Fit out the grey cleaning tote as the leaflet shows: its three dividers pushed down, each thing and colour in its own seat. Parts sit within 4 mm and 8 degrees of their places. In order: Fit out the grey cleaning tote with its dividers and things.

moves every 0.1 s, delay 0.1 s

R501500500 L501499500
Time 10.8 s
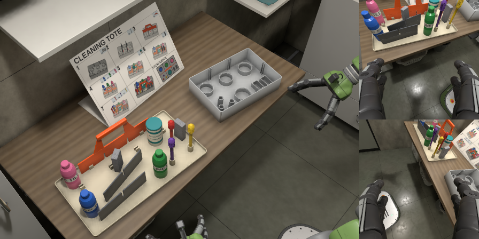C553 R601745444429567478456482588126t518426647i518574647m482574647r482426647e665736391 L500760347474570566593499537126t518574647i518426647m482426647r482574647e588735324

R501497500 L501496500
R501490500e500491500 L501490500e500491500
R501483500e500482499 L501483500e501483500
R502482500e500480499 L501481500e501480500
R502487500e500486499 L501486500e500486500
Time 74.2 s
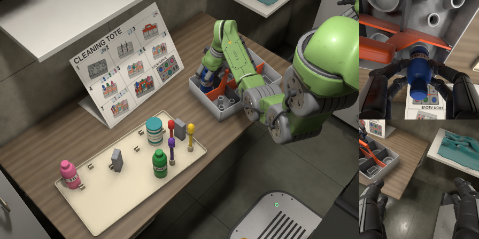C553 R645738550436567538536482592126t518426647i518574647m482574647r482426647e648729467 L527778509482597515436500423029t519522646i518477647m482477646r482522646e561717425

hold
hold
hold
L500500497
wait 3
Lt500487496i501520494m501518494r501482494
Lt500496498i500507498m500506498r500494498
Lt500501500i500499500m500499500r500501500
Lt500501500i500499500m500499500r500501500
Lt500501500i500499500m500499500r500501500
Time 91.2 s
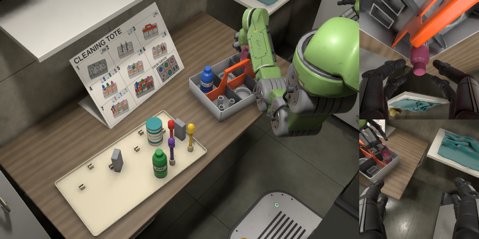C553 R645738550436567538536482592126t518426647i518574647m482574647r482426647e648729467 L568764537508588547402499517050t518533647i518467646m482466647r482533647e570715431

L490481484498500501500t500503500i500497501m500498500r500502500
L484487473497501500500m500497500r500503500
L479489466496501500500i500497500
L474492460495501501500
L472493456495501501500
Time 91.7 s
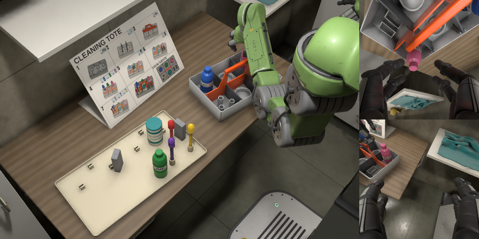C553 R645738550436567538536482592126t518426647i518574647m482574647r482426647e648729467 L559756523507591542402499518056t518536647i518464647m482464647r482536647e567717422

L471495454495502501500
L471497454494502501500
L471498455494502501500
L471499455494502502500
L471500454494502502500
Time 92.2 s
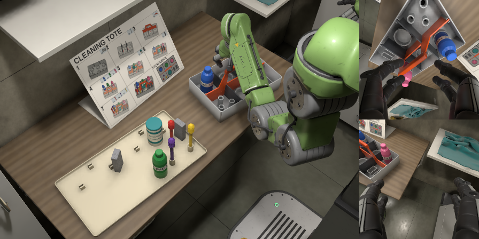C553 R645738550436567538536482592126t518426647i518574647m482574647r482426647e648729467 L544755499506594534402498522056t518536647i518464647m482464647r482536647e564719409

L472500454495502501500
L472500454495502501500
L471501453494502501500
L471501453494502502500
L472500454495502502500
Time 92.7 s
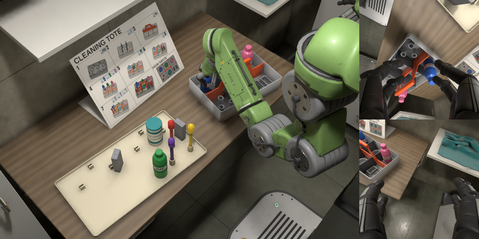C553 R645738550436567538536482592126t518426647i518574647m482574647r482426647e648729467 L530755475505597525403498525056t518536647i518464647m482464647r482536647e565720397

L472501454495502502500
L472501453495503502500
L472501453495503501500
L472501453495502501500
L472501454494502502500
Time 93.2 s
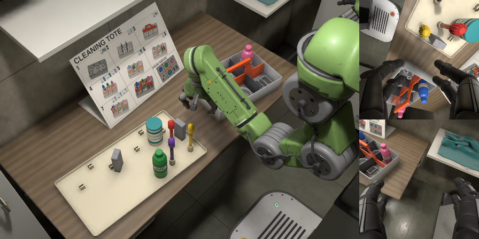C553 R645738550436567538536482592126t518426647i518574647m482574647r482426647e648729467 L515755450504598518405498530056t518536647i518464647m482464647r482536647e566719390

L472501454494501502500
L471501455494500502500
L469503456494500502500
L465504459494499502500e489495501
Re501502501 L464506464494497501500e493494501
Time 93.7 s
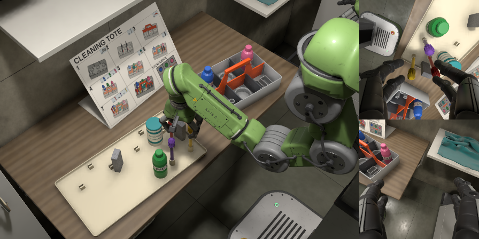C553 R645738550436567538536482592126t518426647i518574647m482574647r482426647e648728467 L499756427501600508405498531056t518536647i518464647m482464647r482536647e563718388

L466508471494496501500
L470511478495496501500
L478511485496497501500
L487512491497498501500
L494508496
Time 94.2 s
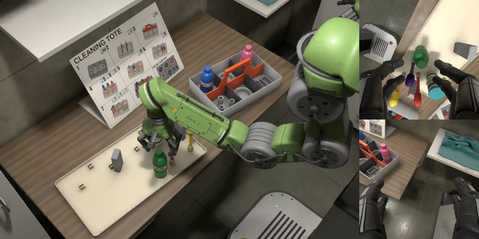C553 R645738550436567538536482592126t518426647i518574647m482574647r482426647e649729467 L485761416500600500403500525056t518536647i518464647m482464647r482536647e555718390

hold
hold
hold
hold
hold
hold
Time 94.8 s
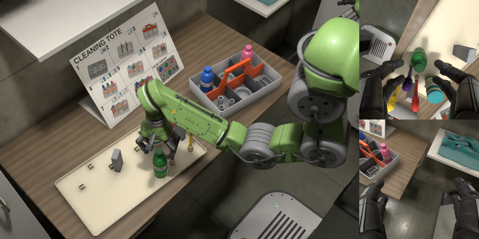C553 R645738550436567538536482592126t518426647i518574647m482574647r482426647e649729467 L485762416500600500403500525056t518536647i518464647m482464647r482536647e555718390

L500500500
hold
hold
hold
Re499494497 L501507498
L502516498
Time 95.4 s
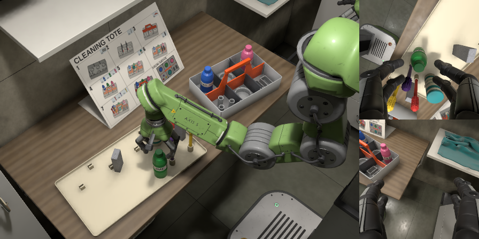C553 R645738550436567538536482592126t518426647i518574647m482574647r482426647e648728467 L485763416500600500403500525056t518536647i518464647m482464647r482536647e555718390

L501524499
L501529499
L500525499
L500518499
L501509499
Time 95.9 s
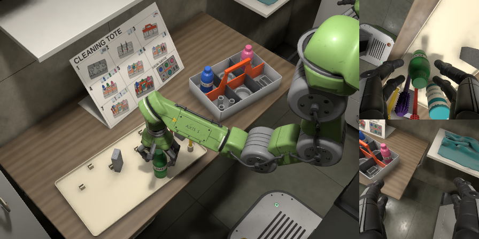C553 R645738550436567538536482592126t518426647i518574647m482574647r482426647e648728467 L485776416500600500403500525056t518536647i518464647m482464647r482536647e556722389

hold
hold
Lt500497500i500503500m500503500r500497500
Lt500491500i500508500m500509500r500491500
Lt500487500i500512500m500512500r500488500
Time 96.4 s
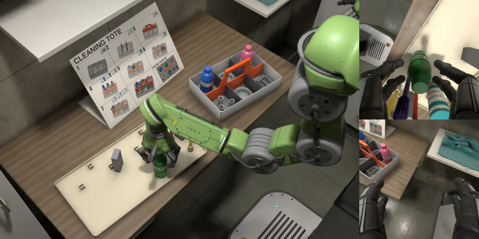C553 R645738550436567538536482592126t518426647i518574647m482574647r482426647e648728467 L485777416500600500403500525050t518532647i518466647m482466647r482533647e557723389

Lt500487500i500512500m500512500r500488500
Lt500494500i500512500m500512500r500489500
Lt500501500i500505500m500502500r500494500
Lt500494498i500504499m500506498r500494498
Lt500486495i500513495m500515494r500484494
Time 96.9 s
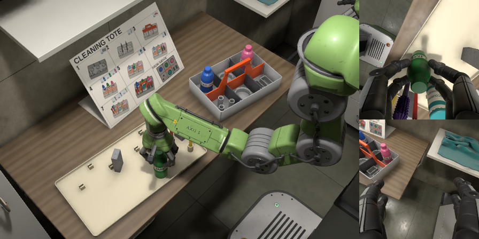C553 R645738550436567538536482592126t518426647i518574647m482574647r482426647e648728467 L485777416500600500403500525032t518524647i518477647m482475648r482524648e557723389

Lt500481493i500520491m500523491r500477490
Lt500484494i500521492r500478491
Lt500484494i500521492m500523491
Li500522492r500478492
L500498499m500524491r500478491
L500491499t500484494r500477491
L500484499t499483494i500523491
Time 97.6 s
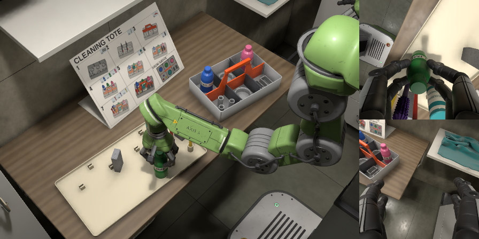C553 R645738550436567538536482592126t518426647i518574647m482574647r482426647e648728467 L485777416500600500403500525027t519521646i518477646m482477646r482522646e557722389

L500476498501500500500m500525491r500476491
L499468497i500524490m500525490r500476490
L496459495501500501500
L494453494502500502500
L495452498503499502500
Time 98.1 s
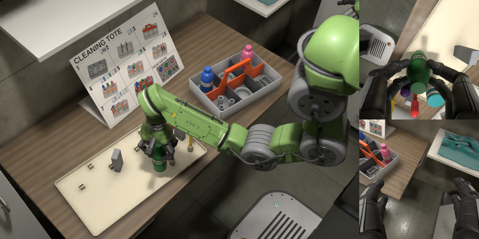C553 R645738550436567538536482592126t518426647i518574647m482574647r482426647e648728467 L484763415499600501403498525027t519520646i518477646m482477646r482522646e555718389

L498454505503498502500
Re500501500 L502460516502496502500e498472504
Re500502500 L507466526502494502500e501473506
L513473536502492502500
L518479544502491502500
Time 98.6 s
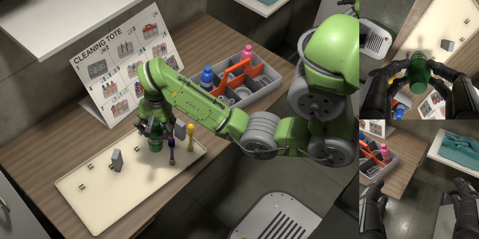C553 R645738550436567538536482592126t518426647i518574647m482574647r482426647e648728467 L484739423493600505402492518027t519521646i518477646m482477646r482522646e555704391

L521484546502491501500
L523487546501491501500e501494514
L525489545501491500500e500496516
L526491545501491500500
L527491545501491499500
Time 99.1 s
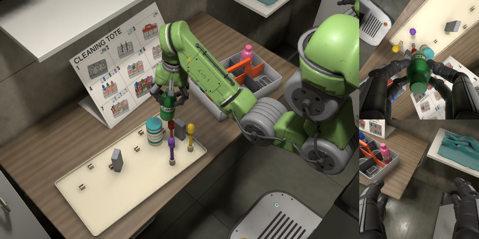C553 R645738550436567538536482592126t518426647i518574647m482574647r482426647e648728467 L496732449490599505401490501027t519521646i518477646m482477646r482522646e555700399

L528492545500492499500
L529492544500492499500
L529492544500491498500e499490526
L529494543500491498500e499490528
Re500500500 L529496544501491498500e501487528
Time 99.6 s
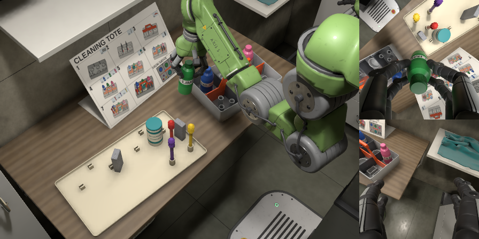C553 R645738550436567538536482592126t518426647i518574647m482574647r482426647e648728467 L509729471491600502401491486027t519521646i518477646m482477646r482522646e555694410

L530498543501491498500
L530501542501491498500
L530504542501491498500
L530509542501491498500
L529516540501491498500
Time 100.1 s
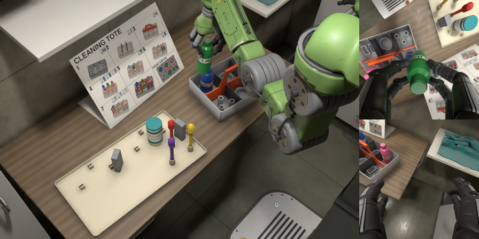C553 R645738550436567538536482592126t518426647i518574647m482574647r482426647e648728467 L526730498494600500405495468027t519521646i518477646m482477646r482522646e557686429

L528522537501490498500
L527528533501490498500
L526533529502490498500
L524537524502490498500
L522539520502491498500
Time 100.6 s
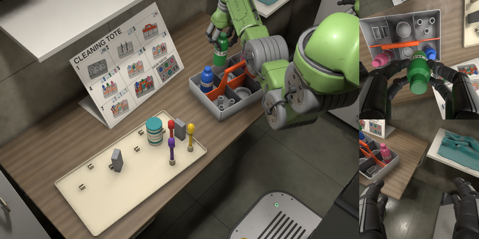C553 R645738550436567538536482592126t518426647i518574647m482574647r482426647e648728467 L540743515498600499412497453027t519521646i518478646m482477646r482522646e559686441

L517537515502493499500
L512534510501495499500e504511510
Re500499501 L505529504
L500526499
L498521498502500500500
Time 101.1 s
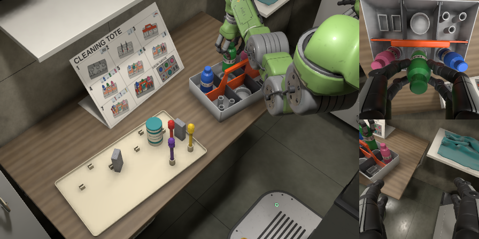C553 R645738550436567538536482592126t518426647i518574647m482574647r482426647e648728467 L548763524500600498418499443027t519521646i518478646m482477646r482522646e562690449

L499518497
L499508498
hold
hold
L500499498
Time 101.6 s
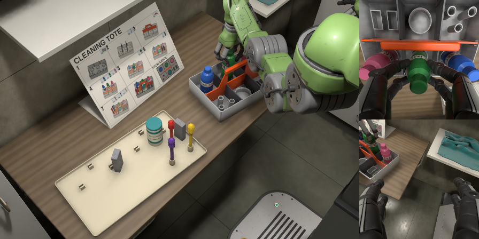C553 R645738550436567538536482592126t518426647i518574647m482574647r482426647e648728467 L548769523500600500418500443027t519521646i518478646m482477646r482522646e562692449

hold
hold
hold
L500498497
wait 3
L499499499
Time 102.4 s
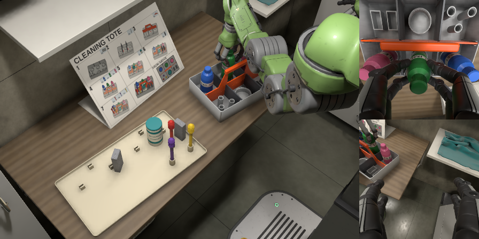C553 R645738550436567538536482592126t518426647i518574647m482574647r482426647e648728467 L548769523500600500418500443027t519521646i518478646m482477646r482522646e562693448

L499501500501500500500
L499501500
L499502498i501524490m501525490r501476490
L500502498i501524490m501525490r501476490
L500503498i501524490m501525490r501476490
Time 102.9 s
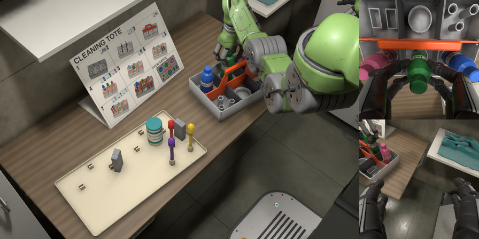C553 R645738550436567538536482592126t518426647i518574647m482574647r482426647e648728467 L548771523500600500418500443027t519521646i518478646m482477646r482522646e561693448

L500503498i501524490m501525490r501476490
L500504498i501524490m501525490r501476490
L500504498i501524490m501525490r501476490
L500503499i501524490m501525490r501476490
L500503499i501524490m501525490r501476490
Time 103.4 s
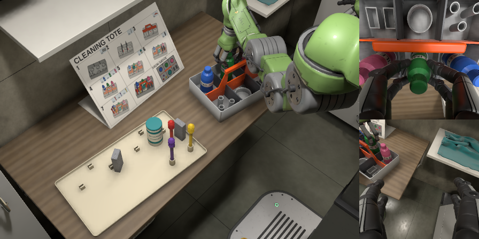C553 R645738550436567538536482592126t518426647i518574647m482574647r482426647e648728467 L548774523500600500418500443027t519521646i518478646m482477646r482522646e561694449

L500502499i501524490m501525490r501476490
L500503498i501524491m501525490r501476491
L500504498i501524490m501525490r501476490
L500504498i501524490m501525490r501476490
L500503498501500501500i501524490m501525490r501476490
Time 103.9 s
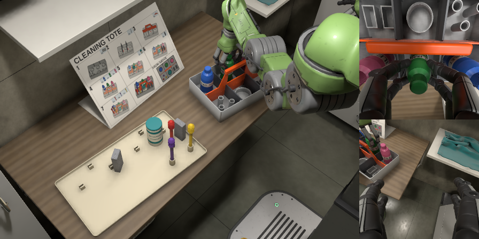C553 R645738550436567538536482592126t518426647i518574647m482574647r482426647e648728467 L548776523500600500418500443027t519521646i518478646m482477646r482522646e561694449

L500501498i501524490m501525490r501476490
L501500499i501524490m501525490r501476490
Li501524490m502525490r502476490
Li502524491m502525490r502476491
Li502524491m502525490r502476491
Lt500491497i501512496m501513496r501487496
L500499498t500499500i500501500m500501500r500499500
Lt500501500i500499500m500499500r500501500
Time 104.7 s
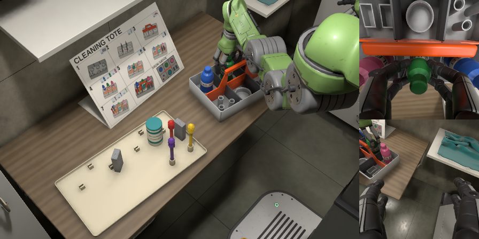C553 R645738550436567538536482592126t518426647i518574647m482574647r482426647e648728467 L548777524499600501418500443028t519521646i518477646m482476646r482522647e561694449

Lt500502500i500499500m500499500r500501500
L500500498t500502500i500499500m500499500r500502500
Lt500502500i500498500m500498500r500502500
Lt500509500i500491500m500492500r500508500
Lm500491500
Lt500506500i500495500m500495500r500505500
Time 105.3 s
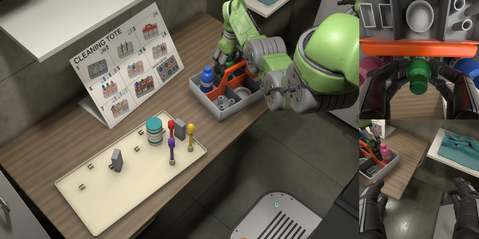C553 R645738550436567538536482592126t518426647i518574647m482574647r482426647e648728467 L548777523499600501418500443042t519529647i518471646m482470647r482529647e561695449

Li500499500m500499500
L500495498m500501500
L500488498
L500482498
L500476499
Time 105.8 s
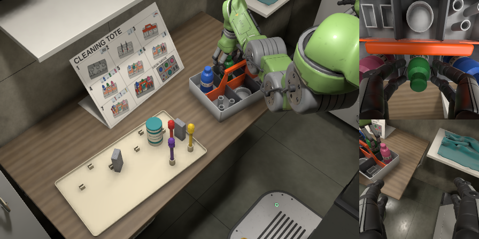C553 R645738550436567538536482592126t518426647i518574647m482574647r482426647e648728467 L547774523499600501418500443049t519532647i518468646m482467647r482532647e562694448

L501474498
L500473498
L495477494500499500500t500505500i500495500m500495500r500506500e498498495
L487481487501498500500t500510500i500490500m500491500r500510500
L479487478501498501500m500491500
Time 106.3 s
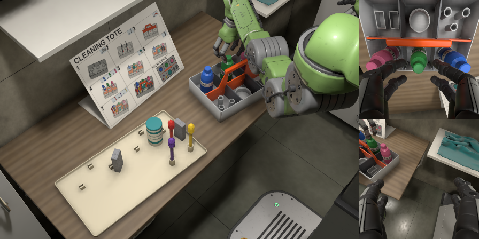C553 R645738550436567538536482592126t518426647i518574647m482574647r482426647e648728467 L546761522499600502419500442053t519535647i518465647m482465647r482535647e561693444

L472490472502498501500
L467493467503497502500
L465496464503497502500
L465500462502497502500
L465502461502497502500
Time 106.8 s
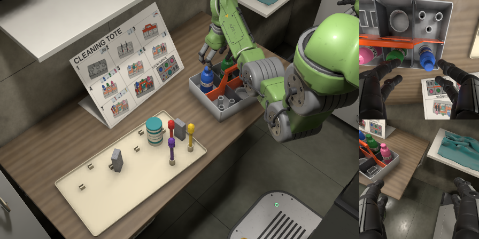C553 R645738550436567538536482592126t518426647i518574647m482574647r482426647e648728467 L530757506496600507421501438068t519542647i518458646m482458647r482541647e557701427

L465504461502498503500
L466505462502498503500
L466505461502497502500
L466505461502497502500
L466505461502497503500
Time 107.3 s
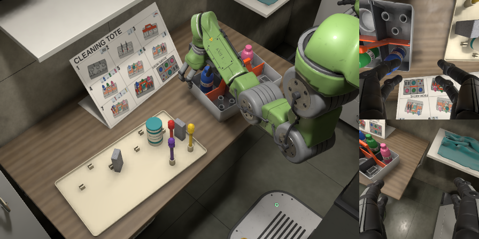C553 R645738550436567538536482592126t518426647i518574647m482574647r482426647e648728467 L512760486492599512424501435068t519542647i518458646m482458647r482542647e556707411

L466505462502497503500
L467505462502498503500
L467505462502498503500e499510482
L467506462502497503500e498510484
Re500501501 L467506463502497503500e498509486
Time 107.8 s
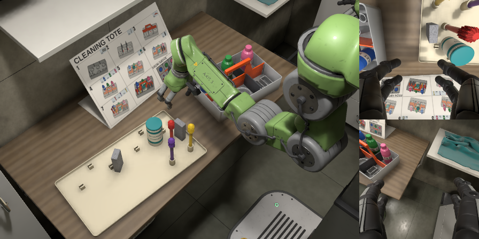C553 R645738550436567538536482592126t518426647i518574647m482574647r482426647e648728467 L495762468487598515427501432068t519542647i518458646m482458647r482541647e555711402

L470506465502497503500
L475507470502498502500
L481508477
L488510486500499501500
L494509492500499501500
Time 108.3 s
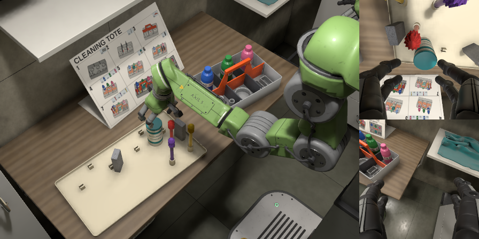C553 R645738550436567538536482592126t518426647i518574647m482574647r482426647e648729467 L481766451483597518429501429068t519542647i518458646m482458647r482542647e554714396

hold
L500500498500500501500
hold
hold
hold
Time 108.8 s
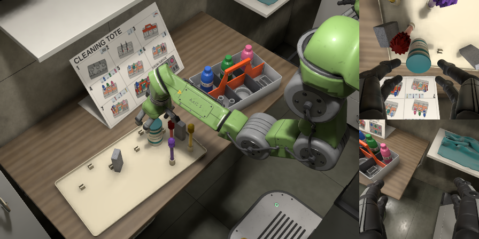C553 R645738550436567538536482592126t518426647i518574647m482574647r482426647e648729467 L479769450482597518430500429068t519542647i518458646m482458647r482542647e554715395

hold
L501500501
hold
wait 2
L500504498
L501510497
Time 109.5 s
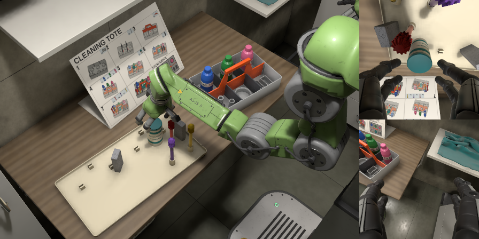C553 R645738550436567538536482592126t518426647i518574647m482574647r482426647e648729467 L479769450482597518430500429068t519542647i518458646m482458647r482542647e554716395

L501514498
L500516499
L500514499
L500511499
L501505499
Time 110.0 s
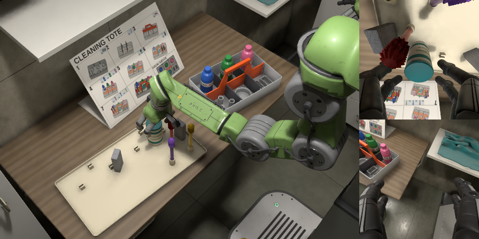C553 R645738550436567538536482592126t518426647i518574647m482574647r482426647e648729467 L479776450482597518430500429068t519542647i518458646m482458647r482542647e554718395

hold
hold
Lt500497500i500503500m500503500r500497500
Lt500492500i500508500m500508500r500492500
Lt500488500i500512500m500512500r500488500
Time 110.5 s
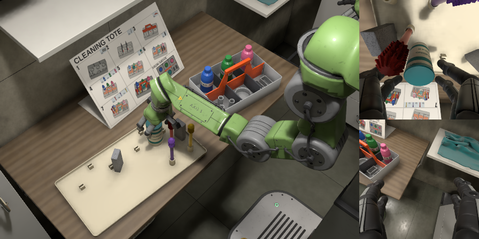C553 R645738550436567538536482592126t518426647i518574647m482574647r482426647e648729467 L479777450482597518430500429062t519539647i518461646m482461647r482539647e555718395

Lt500488500i500512500m500512500r500488500
Lt500489500i500512500m500512500r500488500
Lt500496499i500505499m500505499r500494499
Lt500491497i500512497m500514496r500486496
L500500499t500485495i500521493m500523492r500477492
Lt500483494i500524492m500526491r500474491
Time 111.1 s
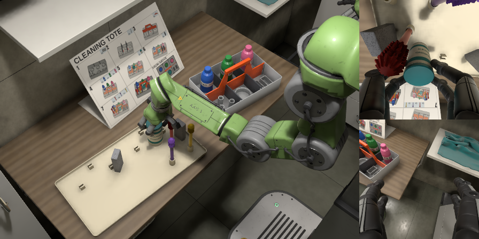C553 R645738550436567538536482592126t518426647i518574647m482574647r482426647e648729467 L479777450482597518430500429040t519527646i518472646m482471647r482528647e555718395

Lr500475491
L500498499t499488496i500519494m500521493r500479493
L500492499t499490497i500516495m500519494r500481494
L500484499t499489496i500519494m500521493r500479493
L502478501t499487496i500521493m500524492r500476492
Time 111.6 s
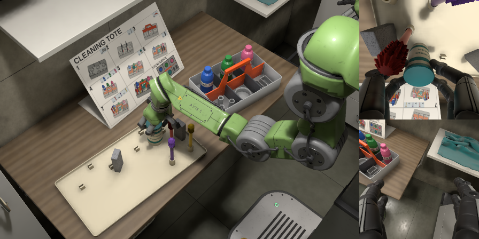C553 R645738550436567538536482592126t518426647i518574647m482574647r482426647e648729467 L479776450482597518430500429037t519526646i518473646m482471646r482528647e554717395

L504476505501501501500t499485496i500522493m500525492r500475491
L509479514500503501500
L516484524500504500500
L523486533500505500500
L529486537501506500500
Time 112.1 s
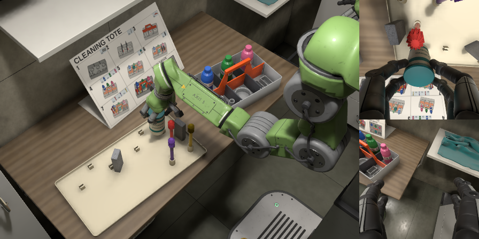C553 R645738550436567538536482592126t518426647i518574647m482574647r482426647e648729467 L484766458482596519427500432037t519526646i518473646m482471646r482528646e555714398

L536486535501507500500
L542487531500507499500
L546488525500507499500
L548488521500507499500
L550490517500507499500
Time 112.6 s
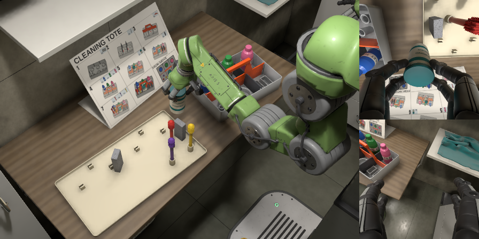C553 R645738550436567538536482592126t518426647i518574647m482574647r482426647e648729467 L505759475484597521419499441037t519526646i518473646m482471646r482528646e561712401

L550490515500507499500
L551492514500507499500
L551493514500507499500
L551495515499507499500
L550497517499507498500
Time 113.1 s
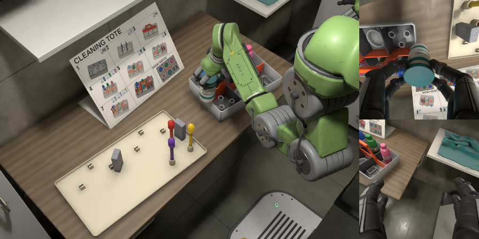C553 R645738550436567538536482592126t518426647i518574647m482574647r482426647e648729467 L532755484487597522412499452037t519526646i518473646m482471646r482528646e567710400

L549498520500507498500
L547500522500506499500
L543504523500506499500
L537506522500506499500
L527510517500504499500
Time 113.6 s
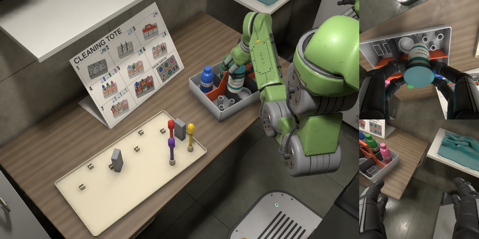C553 R645738550436567538536482592126t518426647i518574647m482574647r482426647e648729467 L557756497491597522407500462037t519526646i518473646m482471646r482528646e571709409

L517513512501503499500
L508519504
L501522499
L499521497500500500500
L499516498
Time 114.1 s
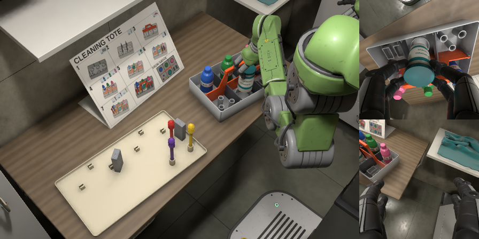C553 R645738550436567538536482592126t518426647i518574647m482574647r482426647e648729467 L563766502492597522406500466037t519526646i518473646m482471646r482528646e572712411

L500508498
L500502499
hold
hold
hold
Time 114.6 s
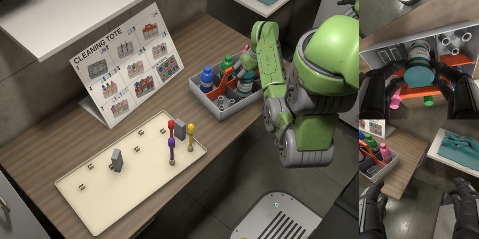C553 R645738550436567538536482592126t518426647i518574647m482574647r482426647e648729467 L563770502492597522406500466037t519526646i518473646m482471646r482528646e572712411

hold
L500498498
L499498498
hold
L500498498
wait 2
L500500498
L500501498
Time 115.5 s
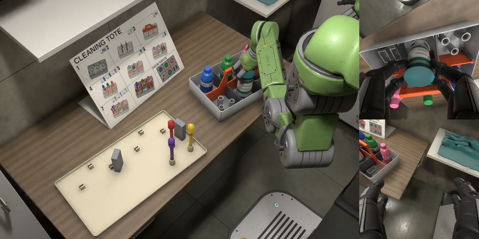C553 R645738550436567538536482592126t518426647i518574647m482574647r482426647e648729467 L563770501492597522406500466037t519526646i518473646m482471646r482528646e572712410

L501502499
L501502499
L500502499
L500503498
L500504498
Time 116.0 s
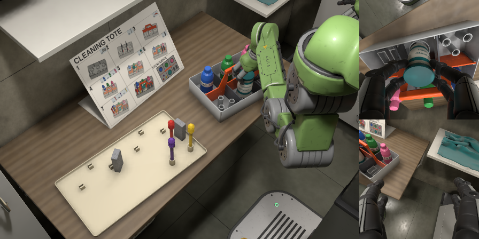C553 R645738550436567538536482592126t518426647i518574647m482574647r482426647e648729467 L563771501492597522406500466037t519526646i518473646m482471646r482528646e572713410

L500504498
L500503499
L500503499
L500504499
L500504498
